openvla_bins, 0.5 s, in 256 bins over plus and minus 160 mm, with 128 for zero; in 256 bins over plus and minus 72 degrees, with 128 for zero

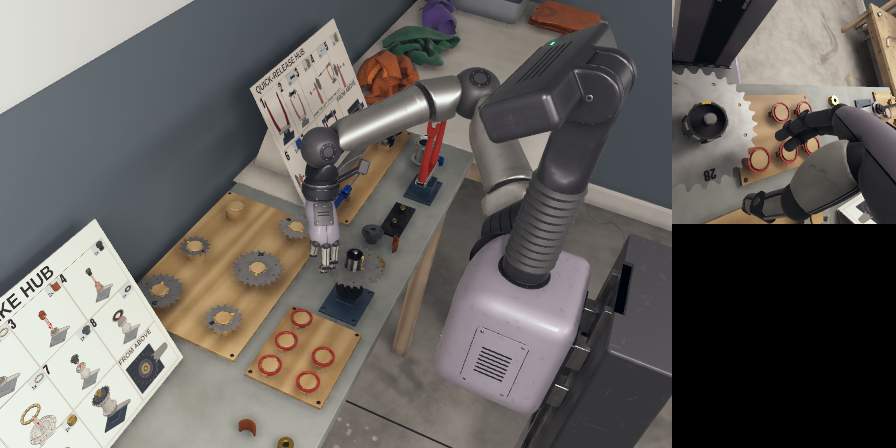R -23 48 1223, -15 55 83, 16 84 -52, 54, tips 12 6 105, 20 73 105, 5 73 105, -8 34 55. Base. Camera 1816, 10 -75 -66

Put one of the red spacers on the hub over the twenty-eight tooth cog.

110 171 139 118 109 103 171 128 128 128 128 128 128 128 128 128 128 128 128 128 128 128
